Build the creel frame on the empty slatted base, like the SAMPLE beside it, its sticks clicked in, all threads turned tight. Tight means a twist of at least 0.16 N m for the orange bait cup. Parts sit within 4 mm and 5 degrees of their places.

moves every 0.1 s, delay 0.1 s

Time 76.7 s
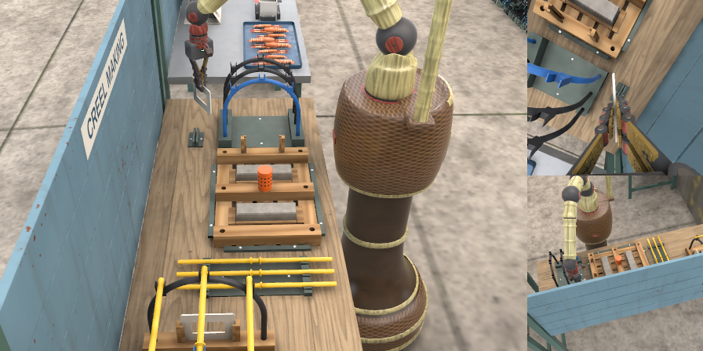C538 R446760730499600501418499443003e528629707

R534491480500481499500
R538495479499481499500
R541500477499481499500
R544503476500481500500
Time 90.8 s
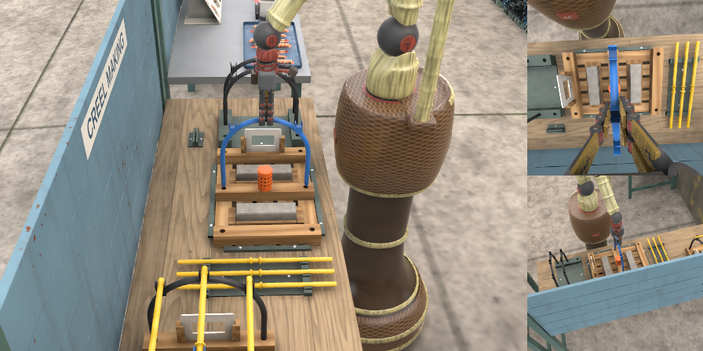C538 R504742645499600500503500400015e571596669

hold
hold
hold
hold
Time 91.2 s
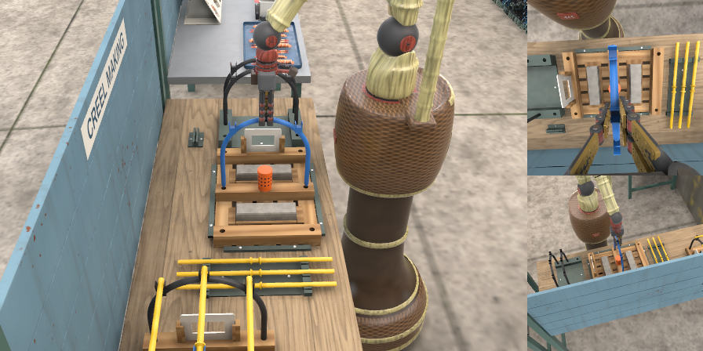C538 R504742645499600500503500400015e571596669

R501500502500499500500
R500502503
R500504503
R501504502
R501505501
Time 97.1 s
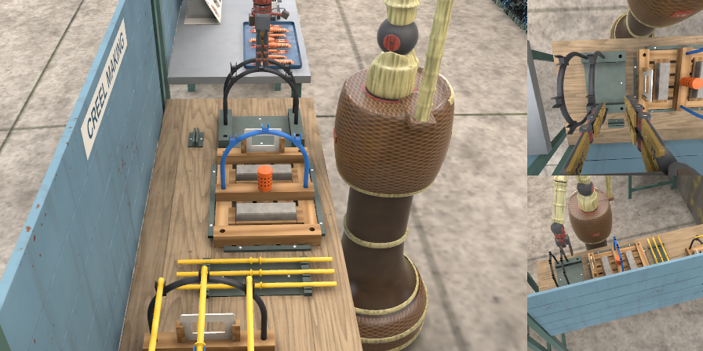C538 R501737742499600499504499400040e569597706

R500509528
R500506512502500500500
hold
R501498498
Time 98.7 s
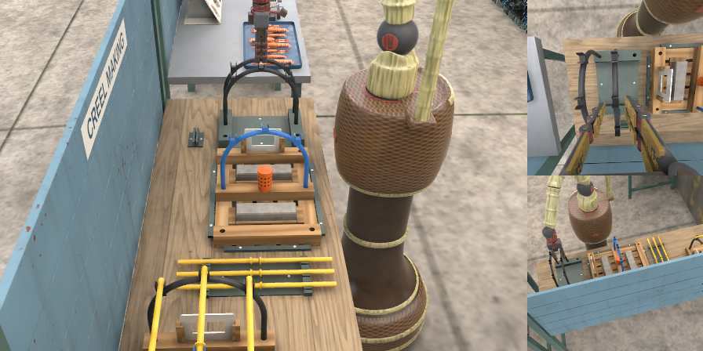C538 R500743755499600501504501400040e565601713

R502530498500499499488
R501524498
R502515496500500501460
R502506492
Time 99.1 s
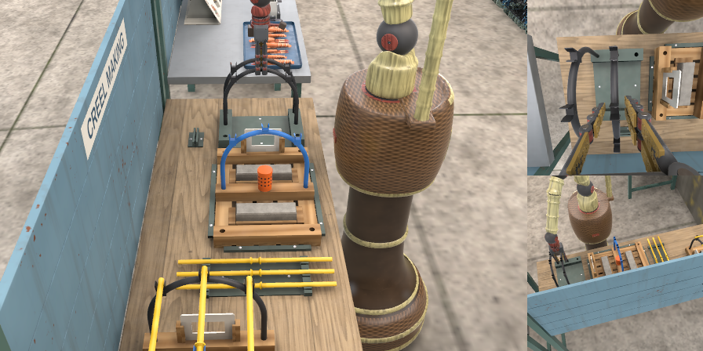C538 R500754754500600500505500400040e559606716

R503501489
R501497492
hold
hold
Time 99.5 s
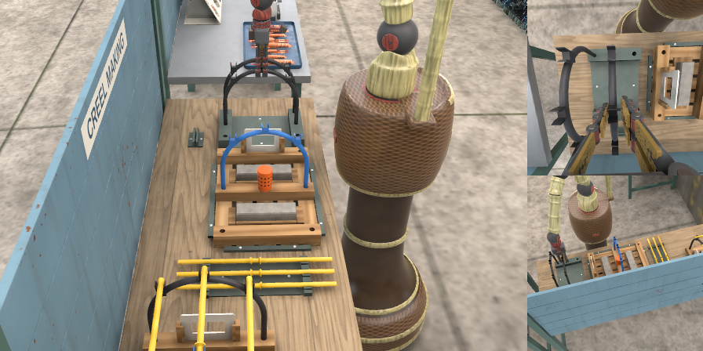C538 R500755751500600500505500400020e559607715

R501499499
hold
hold
R501488499
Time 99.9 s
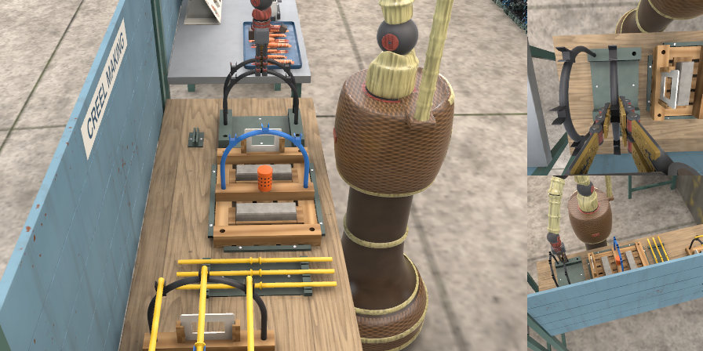C538 R500755751500600500505500400015e559607715

R501476499
R500465499
R502464498
R501469493
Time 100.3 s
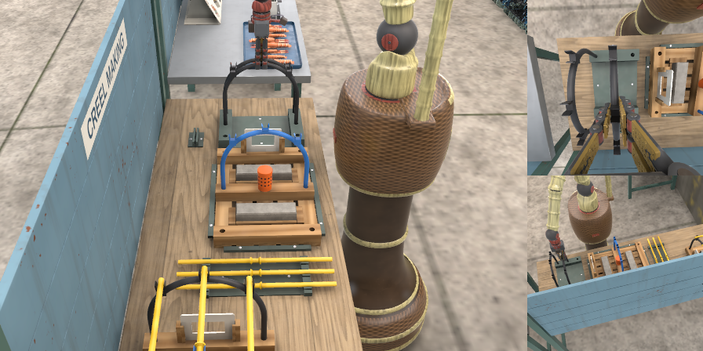C538 R500746751499600500505500400015e562603713

R501477486
R501487470
R501491456
R503495445
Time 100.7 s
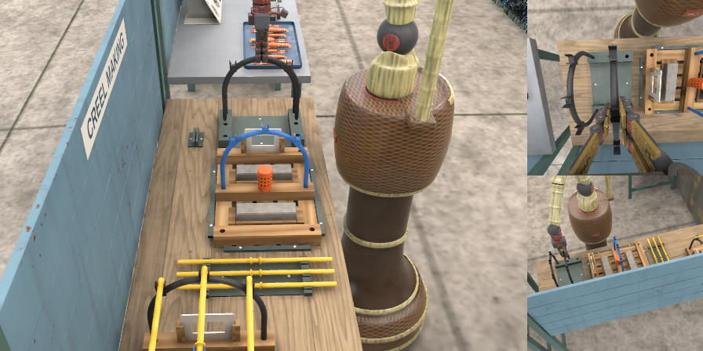C538 R500738743500600501505501400015e567598707

R504496441
R504499441499501500500
R503501442
R502503444
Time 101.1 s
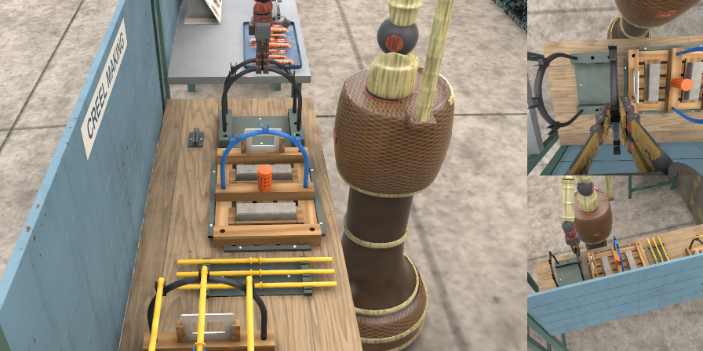C538 R501738720499600501504501400015e571595697

R502504448
R502507460
R502509474
R502507488
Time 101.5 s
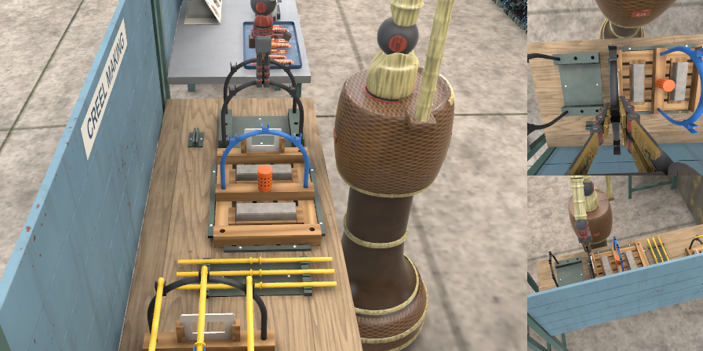C538 R502740701499600501504501400015e572594690

hold
hold
hold
hold
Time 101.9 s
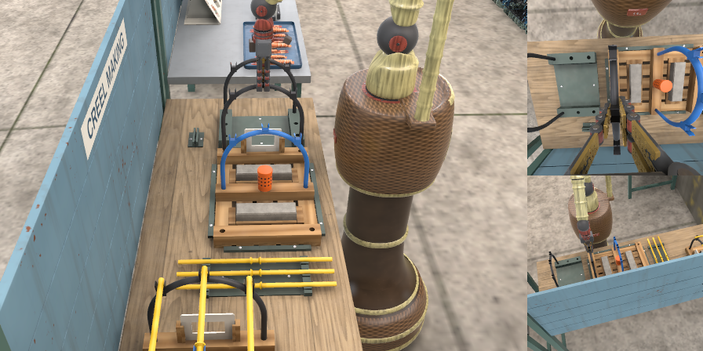C538 R502742699499600500504500400015e571595689

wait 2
R501500501
R501503501
R501505501
R501505501
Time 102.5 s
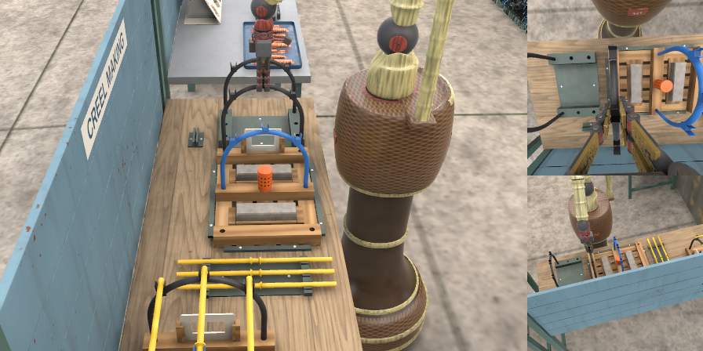C538 R502743699500600500504500400015e571595689

R501504501
R502504501
R502504500
R502504500
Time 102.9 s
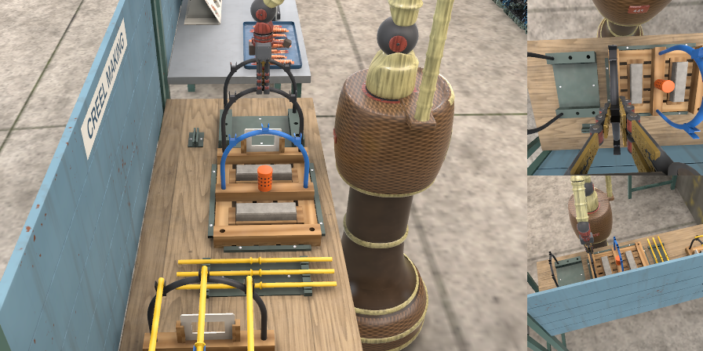C538 R502745700499600500504500400015e569596689

R501504500
R501504500
R501505500
R501505500
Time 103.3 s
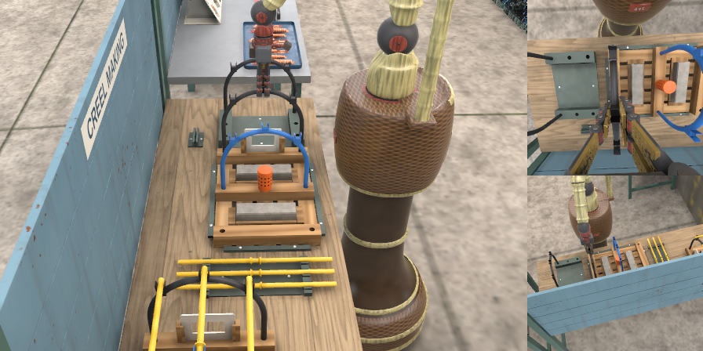C538 R502748699500600500504500400015e567597690

R501504501
R501504501
R501504500
R501504500
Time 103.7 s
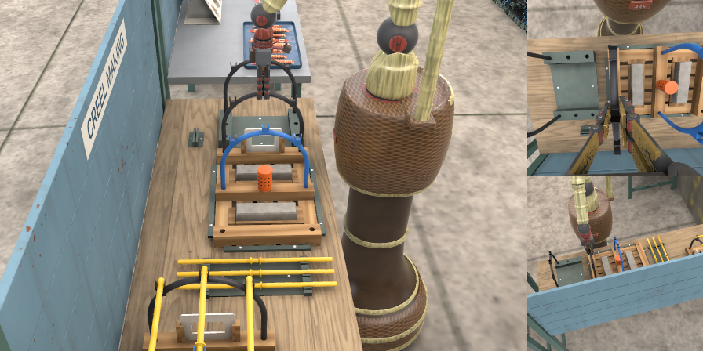C538 R502750699500600500504500400015e566598690

R501504500
R501504500
R502504500
R501503500
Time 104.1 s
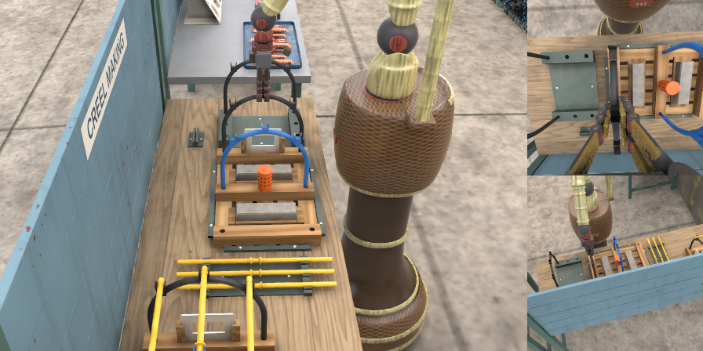C538 R502753699499600500504500400015e564599690

R501502501
R501501501
hold
hold
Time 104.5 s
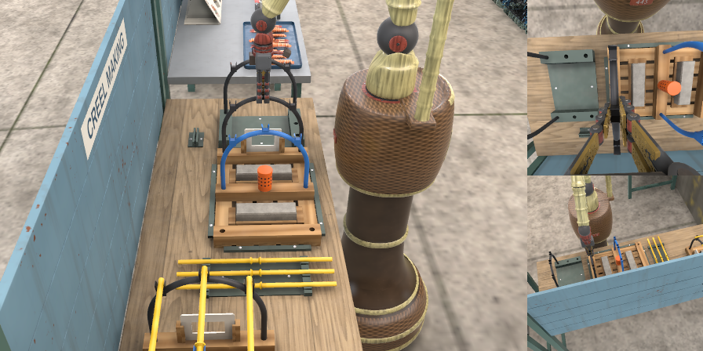C538 R502754699499600500504500400015e563600690

R501499500
hold
hold
hold
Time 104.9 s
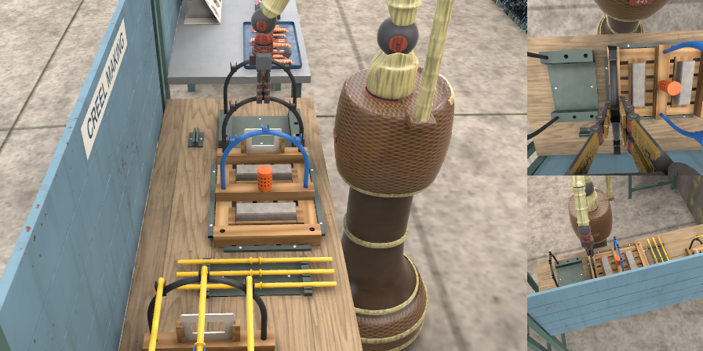C538 R502754699499600500504500400015e563600690

hold
hold
hold
hold
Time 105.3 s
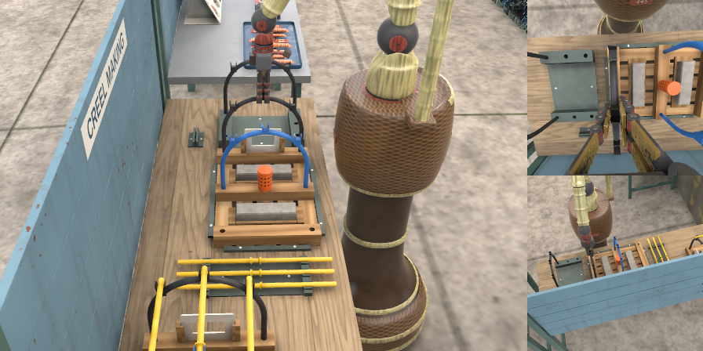C538 R502754699499600500504500400015e563600690

hold
R501499500500500500510
R501499500500500500506
hold
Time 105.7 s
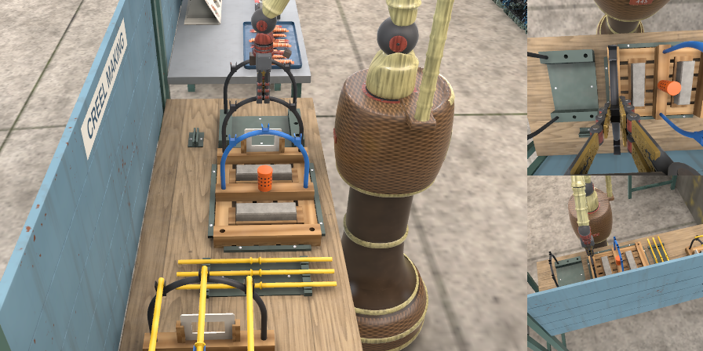C538 R502754699499600500504500400015e563600690

hold
R501498501
hold
hold
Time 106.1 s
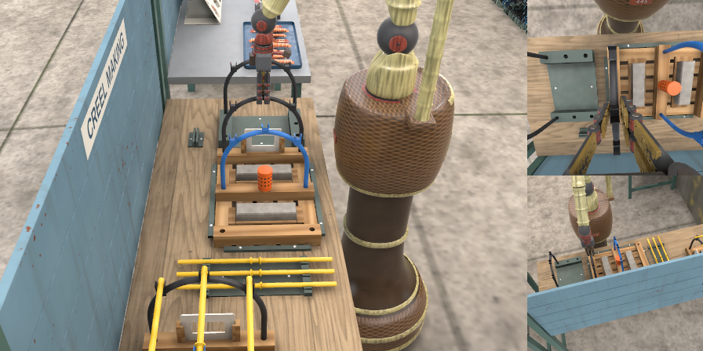C538 R502754699499600500504500400021e563600690

hold
hold
hold
R501489500
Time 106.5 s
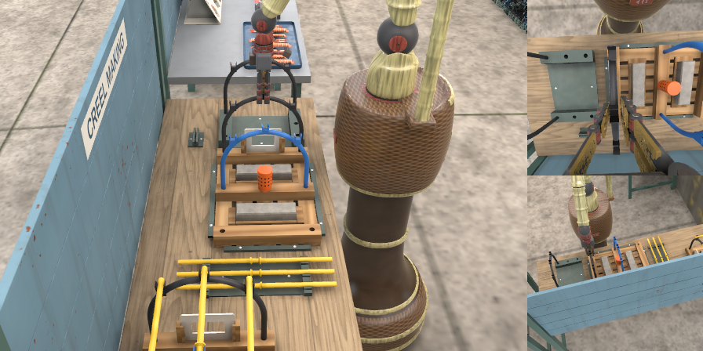C538 R502754699499600500504500400021e563600690

R501479500
R501469500
R502467500
R501469501
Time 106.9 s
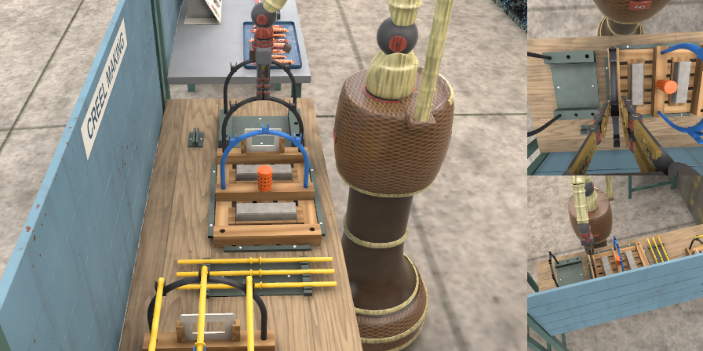C538 R502748699499600500504500400021e568597690

R500476504500500499519
R499486513
R499494525
R500498539500500500500
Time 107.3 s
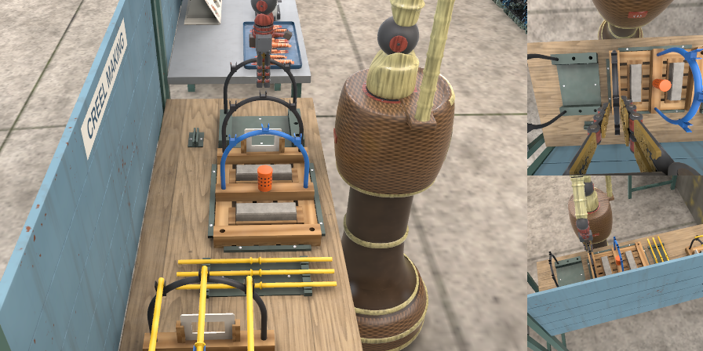C538 R502738701499600500504500400021e573593689

R500498549
R500498555
R499498556
R499497557
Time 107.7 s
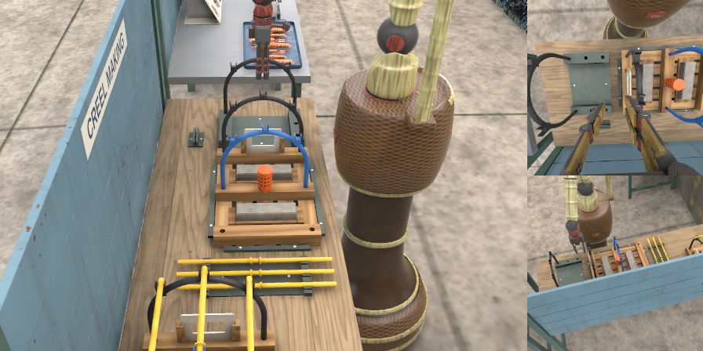C538 R501738719500600500504500400040e572594696

R499498556
R499498556
R499498556
R499499556
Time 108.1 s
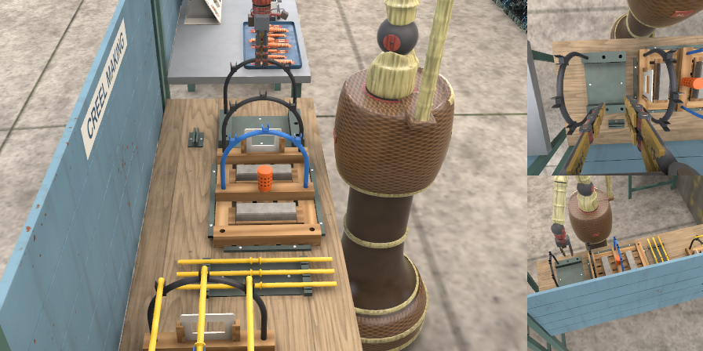C538 R500737742500600499504499400040e568597706

R499500555
R499502553
R499502549
R500505538
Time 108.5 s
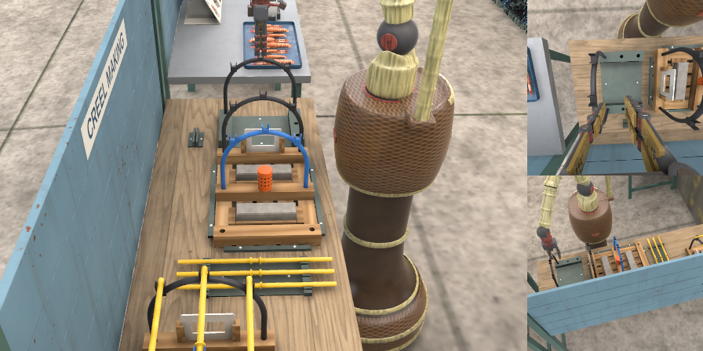C538 R499738764500600499504499400040e564601717

R501506524
R501504510
R501500502
hold
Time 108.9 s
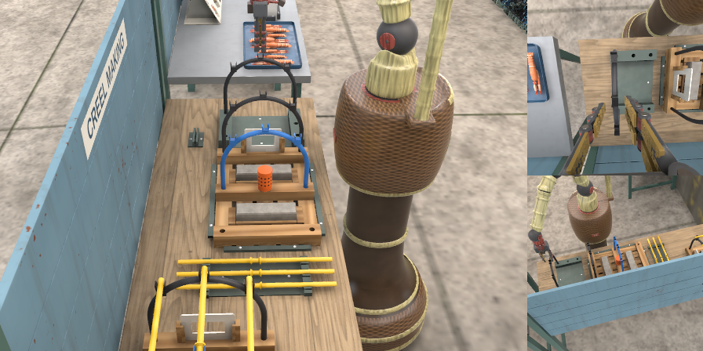C538 R499740776500600500504500400040e562605723

hold
hold
R501509499
R502519498
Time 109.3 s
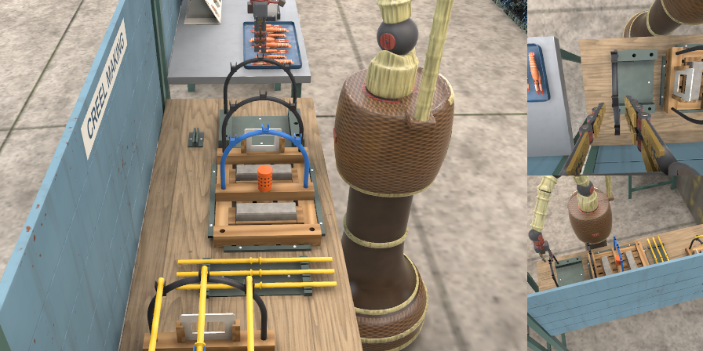C538 R499740776500600501504501400040e562605723

R503529497
R502530498501500501488
R502525497
R502516495501500500460
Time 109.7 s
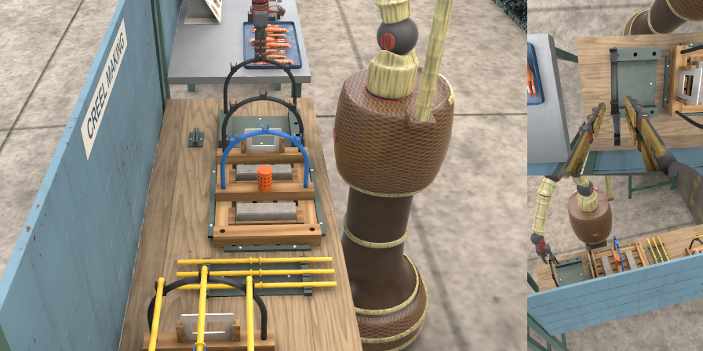C538 R499751776500600501504501400040e558610726

R502506492
R501500490
R501497492
hold
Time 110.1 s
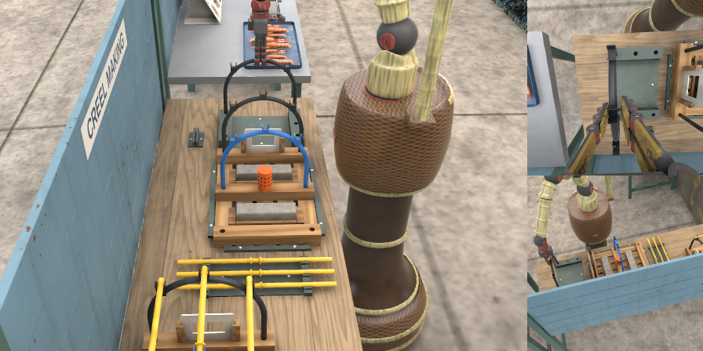C538 R499755773500600501504501400019e557611726

hold
hold
R501487499
R501475498
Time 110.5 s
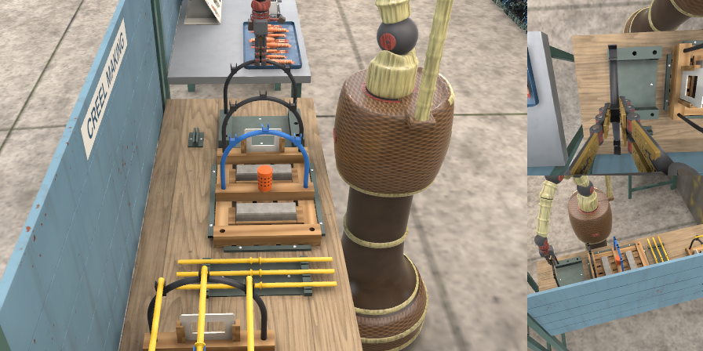C538 R499755773500600501504501400015e557611726

R501463498
R501459499
R501453500
R501449500
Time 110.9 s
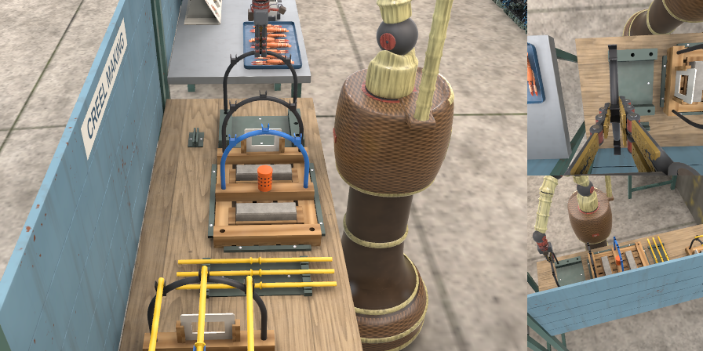C538 R500743772500600502504502400015e562605722

R500444500
R500441499
R500439496
R501439493
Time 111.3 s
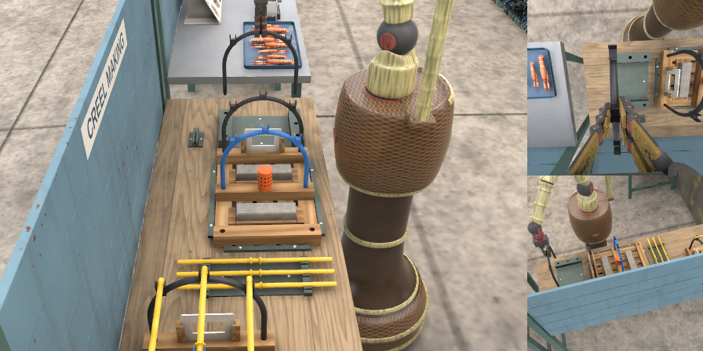C538 R500722773500600502504502400015e569597716

R501442486
R501444478
R502451467
R502458458499499500500
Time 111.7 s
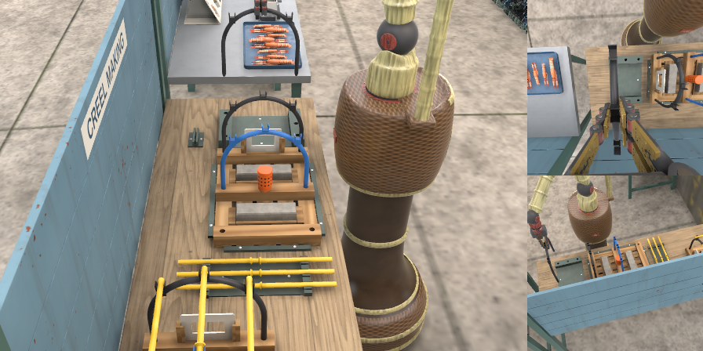C538 R500699768500600502504502400015e577590708

R503468449
R503478444499500500500
R502487441
R502493441
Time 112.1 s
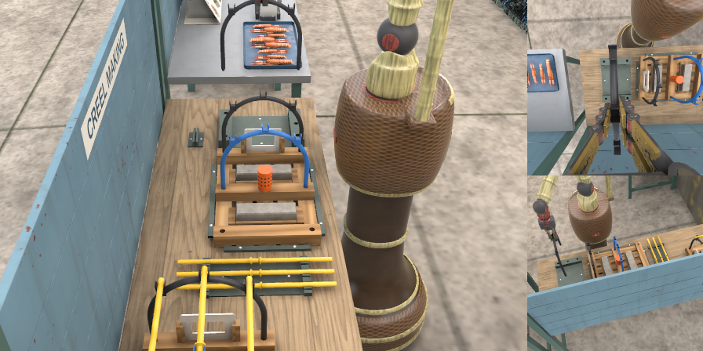C538 R500686749499600502504502400015e587585697

R503498440
R503500440
R503500439
R503499439
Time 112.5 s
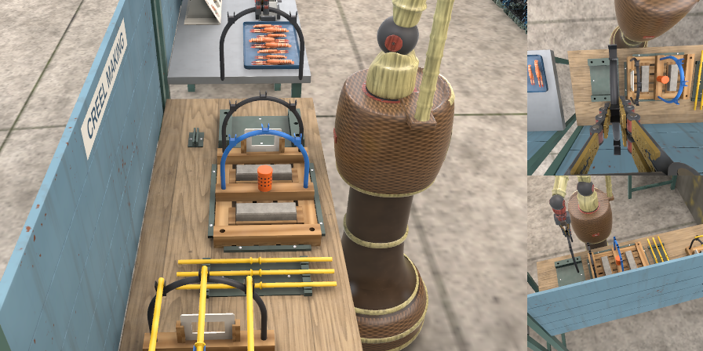C538 R501685725499600502504502400015e595583689

R503499440
R503500440
R503500440
R503500440
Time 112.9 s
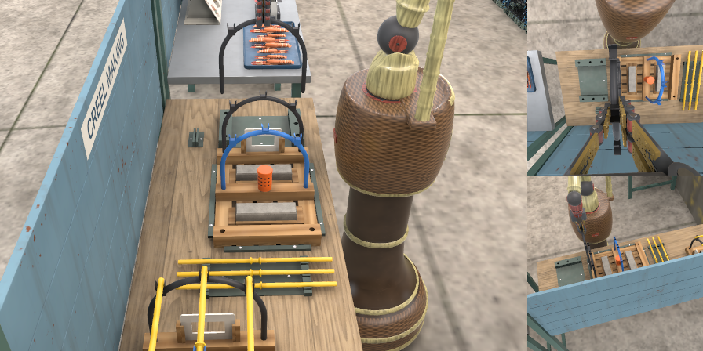C538 R502685701499600502504502400015e601582684

R503500441
R502500441
R502500441
R502500441
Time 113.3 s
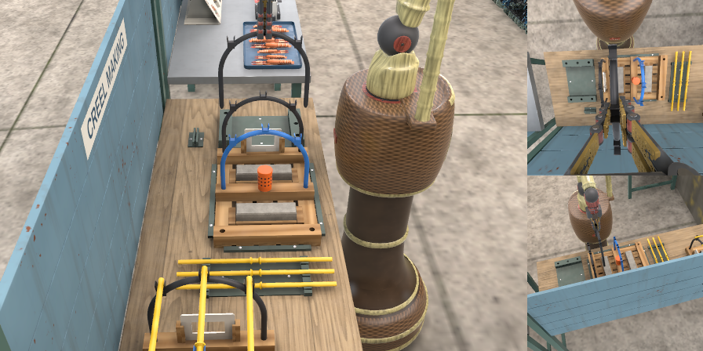C538 R503685677499600502504502400015e602582683

R503500441
R503499441
R503499441499500500500
R503500441
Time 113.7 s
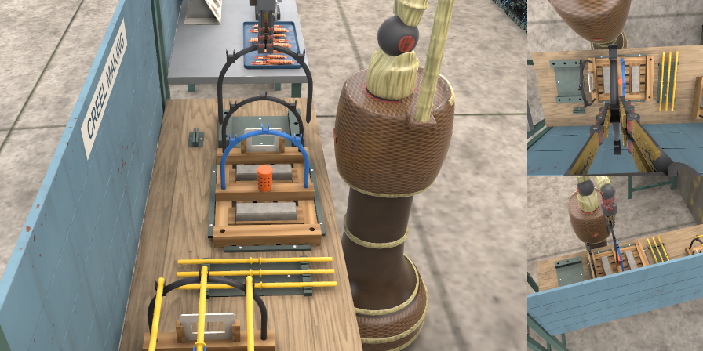C538 R504685652499600502504502400015e599583680

R503501441
R503501441
R503503442
R503507442
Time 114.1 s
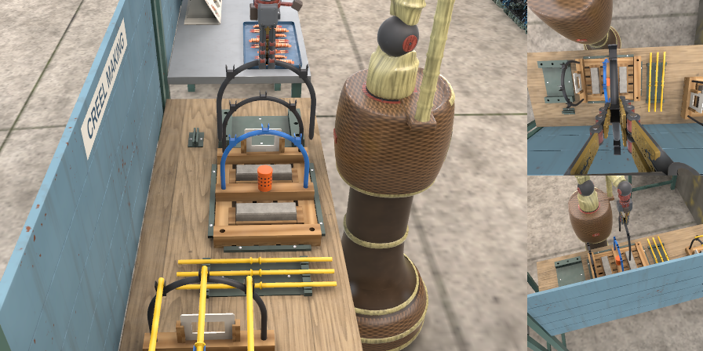C538 R505685628499600502504502400015e593583674

R503516444
R502524448
R502535455
R502543463
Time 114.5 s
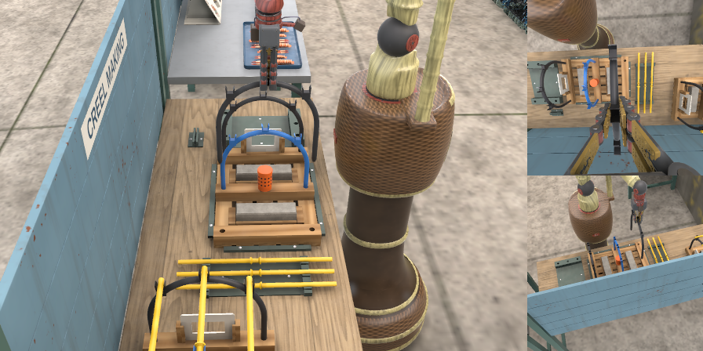C538 R505691606499600502504502400015e585586664

R503551473
R502554482
R502558491
R502559497
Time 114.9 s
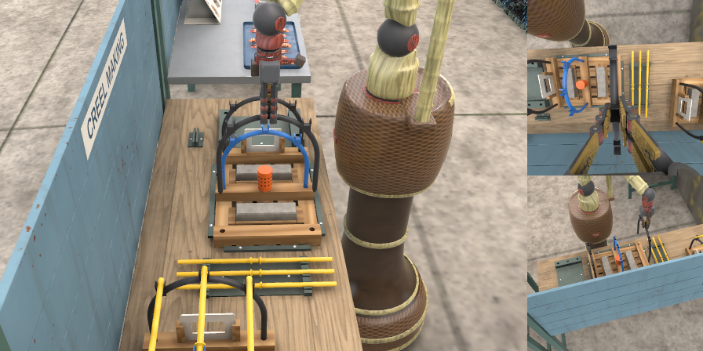C538 R506710593500600501504501400015e576592654

R502558500
R502554501
R502543501
R502530501
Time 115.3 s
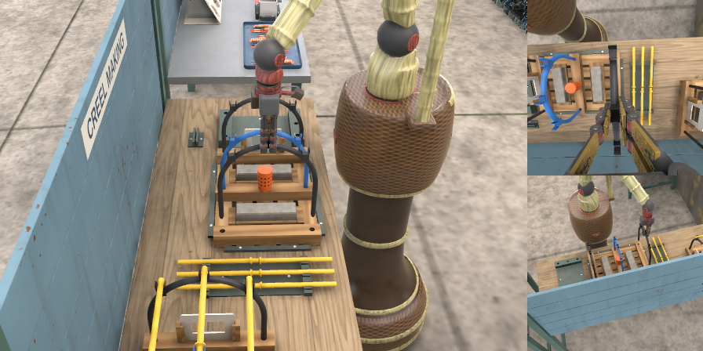C538 R506733592500600501504501400015e568600647

R502515502
hold
hold
hold
